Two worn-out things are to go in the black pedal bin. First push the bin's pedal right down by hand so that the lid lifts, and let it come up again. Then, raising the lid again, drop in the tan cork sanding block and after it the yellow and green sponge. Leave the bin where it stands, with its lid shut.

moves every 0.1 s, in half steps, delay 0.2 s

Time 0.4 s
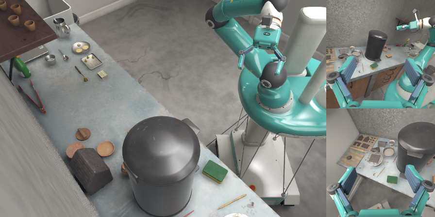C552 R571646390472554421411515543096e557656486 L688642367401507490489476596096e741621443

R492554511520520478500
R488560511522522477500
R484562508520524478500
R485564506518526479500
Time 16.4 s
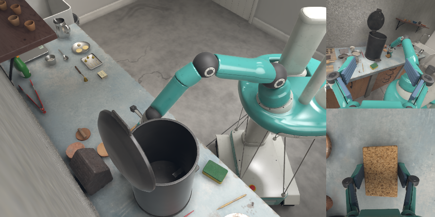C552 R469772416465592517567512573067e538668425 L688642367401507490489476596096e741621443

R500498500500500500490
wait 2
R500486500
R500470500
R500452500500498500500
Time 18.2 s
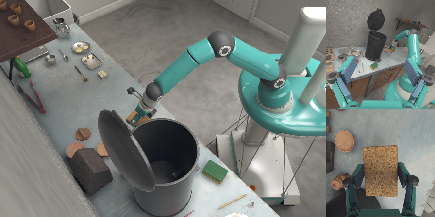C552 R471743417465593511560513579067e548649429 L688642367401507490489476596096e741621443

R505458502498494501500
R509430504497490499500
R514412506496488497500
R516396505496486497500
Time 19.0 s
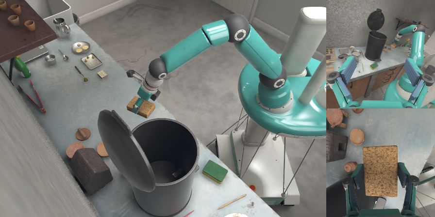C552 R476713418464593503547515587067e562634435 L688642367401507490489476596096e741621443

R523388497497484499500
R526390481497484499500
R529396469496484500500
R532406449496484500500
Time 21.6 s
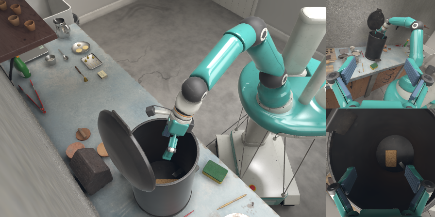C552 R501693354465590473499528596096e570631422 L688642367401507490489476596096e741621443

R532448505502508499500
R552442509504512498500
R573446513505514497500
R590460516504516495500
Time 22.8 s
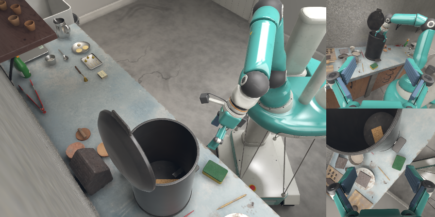C552 R543691361463593491527520594096e583622434 L688642367401507490489476596096e741621443

R540596511504518498500
R536598508504518500500
R533600507504516500500
R530600509504516500500
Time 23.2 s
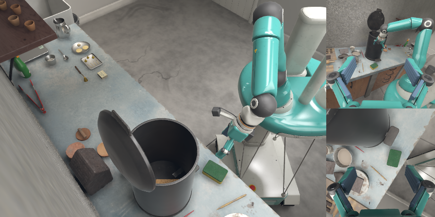C552 R552712363463593499539517591096e581624425 L688642367401507490489476596096e741621443

R527600508504516500500
R524598507504516500500
R519592506503516501500
R514582504503514501500
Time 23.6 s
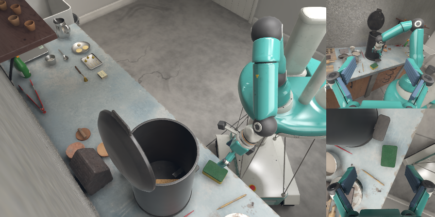C552 R558734364463593506549514586096e578631410 L688642367401507490489476596096e741621443

R506562503503510501500
R504542503501508502500
R501520502
hold
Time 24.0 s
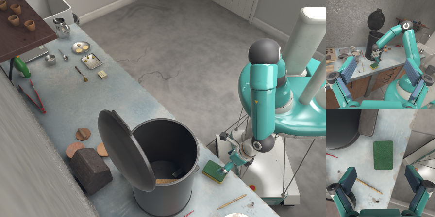C552 R561750365463592512557512581096e576638399 L688642367401507490489476596096e741621443

hold
hold
R500498500
R500500500
R495512503
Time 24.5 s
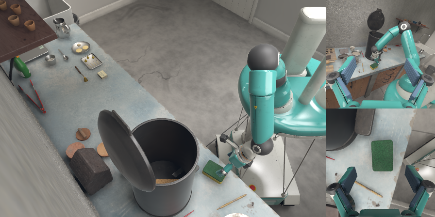C552 R561752365463592512558513581096e576639398 L688642367401507490489476596096e741621443

R489528506
R482550509
R479562511
R480560509
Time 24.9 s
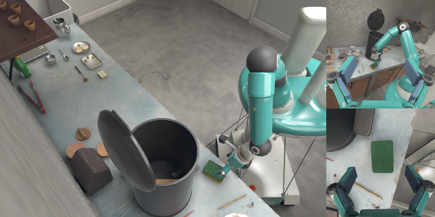C552 R559756366463592512558513581096e573643395 L688642367401507490489476596096e741621443

R483550507500498500460
R488538504500498500460
R491528505500500500460
R495514503
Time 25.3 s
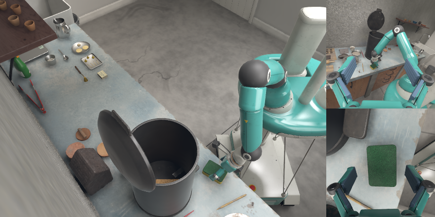C552 R555769367463592512557512581096e569651390 L688642367401507490489476596096e741621443

hold
R500498500500500500460
R500498500500500500460
R500498500500500500470
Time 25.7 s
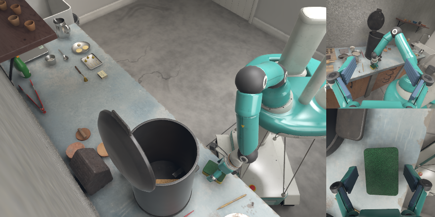C552 R554772368463592513558512581081e568653389 L688642367401507490489476596096e741621443

hold
hold
hold
R498482501
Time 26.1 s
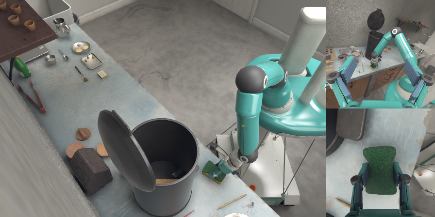C552 R555771368463592513558512581046e568652390 L688642367401507490489476596096e741621443

R498460501500498500500
R501434502500494500500
R504414503501490497500
R503404501501484497500
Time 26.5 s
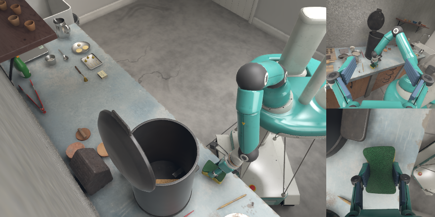C552 R554766367463592512557512581046e570647394 L688642367401507490489476596096e741621443

R503408501501480497500
R503426501502482499500
R501448502502488499500
R500472500502494499500
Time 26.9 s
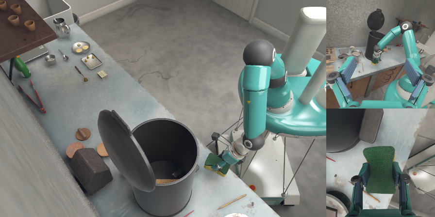C552 R555747368463593508547511588046e575634407 L688642367401507490489476596096e741621443

hold
R500498500
hold
R500496500
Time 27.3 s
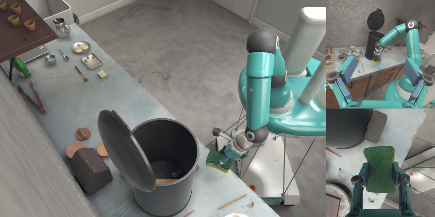C552 R555743368463593507543510590046e575633409 L688642367401507490489476596096e741621443

R500482500500496500500
R501462502500490500500
R504438503501484497500
R505418502501480497500
R505404502502476499500
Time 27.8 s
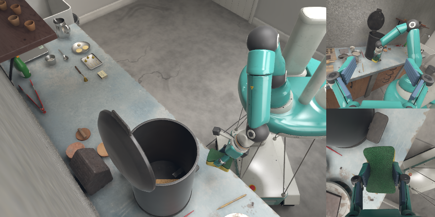C552 R555738368463593506539510592046e577629415 L688642367401507490489476596096e741621443

R505396502502474499500
R507392501502472499500
R505390502502472499500
R503390501503474501500
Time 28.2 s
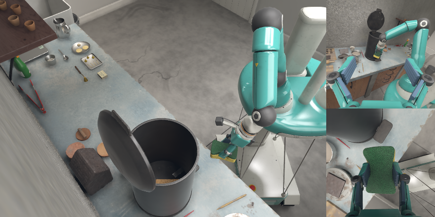C552 R557717368464593500522509597046e582623430 L688642367401507490489476596096e741621443

R500390500503474501500
R492392498503472501500
R478396493501472502500
R460402489502472504500
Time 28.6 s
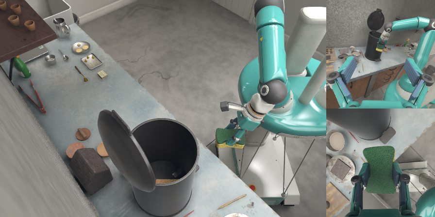C552 R557694368464593494502507600046e585621442 L688642367401507490489476596096e741621443

R442412485502472504500
R423434480502474504500
R408456476502474504500
R398480475503472505500
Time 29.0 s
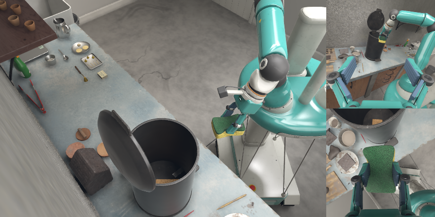C552 R548674366465593487481506598046e585621442 L688642367401507490489476596096e741621443

R394498475501472506500
R396516474501472506500
R398528475502472508500
R406546477500474509500
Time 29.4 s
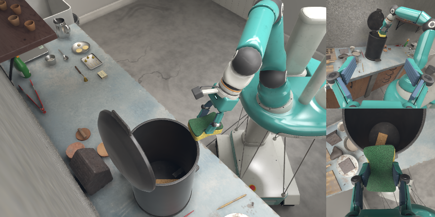C552 R527671360466592482462504592046e581623433 L688642367401507490489476596096e741621443

R415560480499474507500
R430568483501476506500
R448568487501482506540
R468558490500488504540
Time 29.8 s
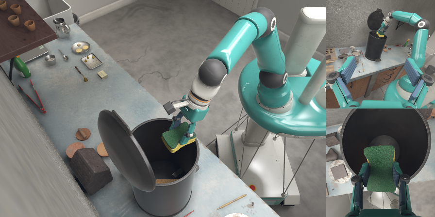C552 R508682356466591475445502583046e573629424 L688642367401507490489476596096e741621443

R482544496499494503540
R493522499499498503540
R498508501500500500538
hold
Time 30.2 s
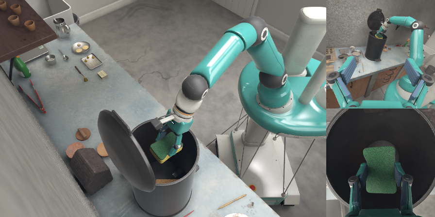C552 R501693354466590473438500579063e570631422 L688642367401507490489476596096e741621443

hold
hold
hold
hold
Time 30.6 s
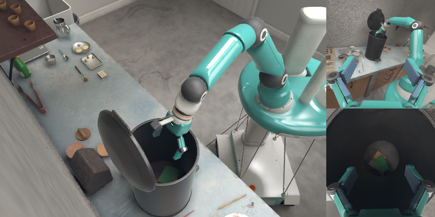C552 R501693354466590473438500579096e569631422 L688642367401507490489476596096e741621443

hold
R500480500499500503500
R498460501496500505500
R497436499490500512500
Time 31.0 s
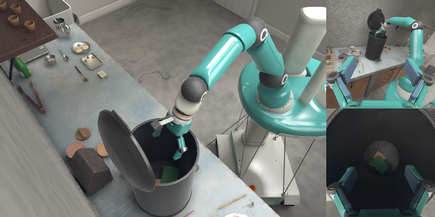C552 R501693354466590473438500579096e570631422 L688642367401507490489476596096e741621443

R496420497484498517500
R495406496479498525500
R493400495477498528500
R491396491477500528500
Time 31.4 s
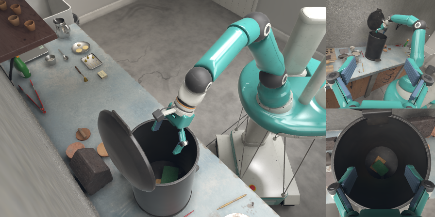C552 R501679353457584466438501578096e575627428 L688642367401507490489476596096e741621443

R488396490477500528500
R486396491476498531500
R485396490476498531500
R481398485475498529500
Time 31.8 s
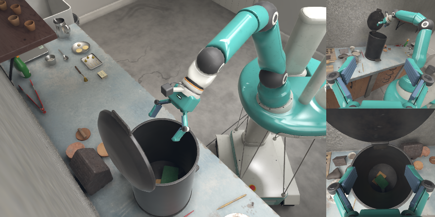C552 R498658352441566453438501578096e580624434 L688642367401507490489476596096e741621443

R473402478475500529500
R460414467476500531500
R450424456477500530500
R442442451478498527500
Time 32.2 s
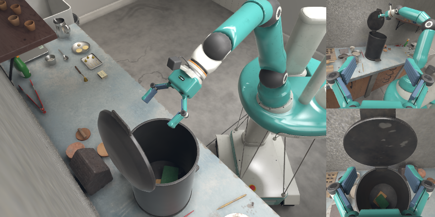C552 R494637348430542442437501577096e580623434 L688642367401507490489476596096e741621443

R440460450481498524500
R446476458488500516500
R456486469493500508474
R466492475
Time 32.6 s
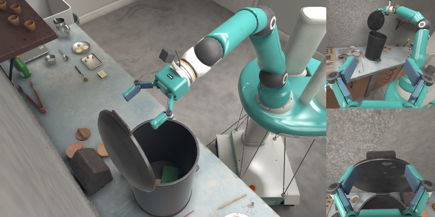C552 R482626338425520437436500577096e573629424 L688642367401507490489476596096e741621443

R472496481
R484498491
hold
hold
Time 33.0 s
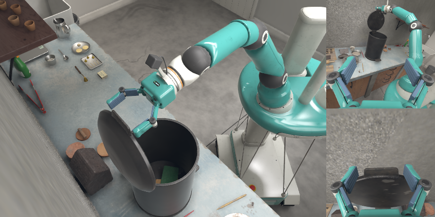C552 R475625332425517437436500577080e569633418 L688642367401507490489476596096e741621443

hold
R498498501500502500494
hold
hold
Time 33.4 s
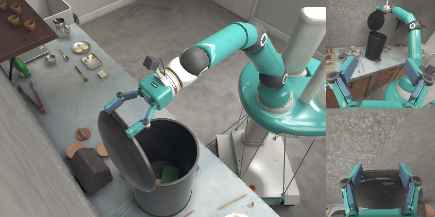C552 R475625332424517437436500577074e569633418 L688642367401507490489476596096e741621443

hold
hold
R511500512
R523502522501500497500
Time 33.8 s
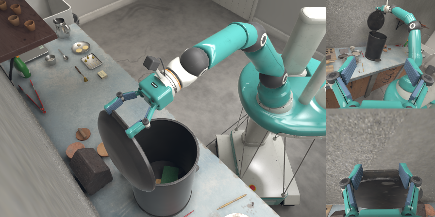C552 R475625332424517437436500577074e569633418 L688642367401507490489476596096e741621443

R534504530503500496500
R537508532504500495500
R537510532
R537514532503500496500
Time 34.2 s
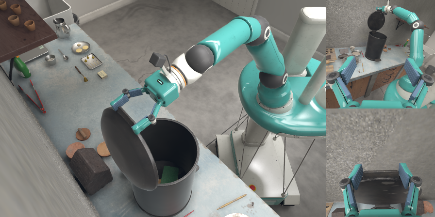C552 R481626337424519437436500577074e574628425 L688642367401507490489476596096e741621443

R535516531504500495500
R535520531504500495522
R535522531504500495500
R534522530
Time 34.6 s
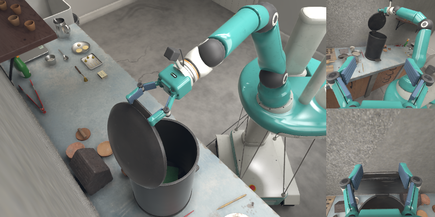C552 R489628343425521438436500577074e580623434 L689642367401507490489476596096e741621443

R536520529503500496500
R536522529503500496500
R535524527503500496500
R533524528503500496500
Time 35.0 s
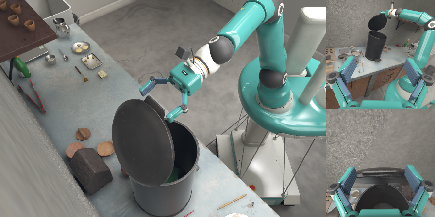C552 R496633350425524438436500577096e585621442 L688642367401507490489476596096e741621443

R540522533504500495500
R547514538505500493500
R553494544505500493500
R554476546505500493500
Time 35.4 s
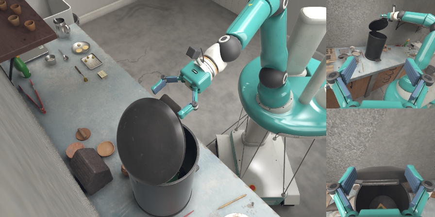C552 R504638356426528439436500577096e591620451 L688642367401507490489476596096e741621443

R544470536506498494500
R531474524504498495500
R515484510503500496500
R504494503
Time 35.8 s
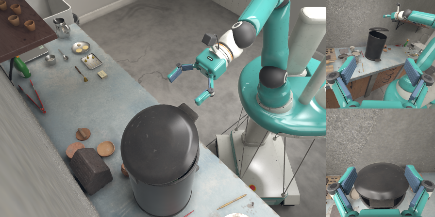C552 R514634365427533440436500577096e596620460 L688642367401507490489476596096e741621443

hold
hold
hold
hold
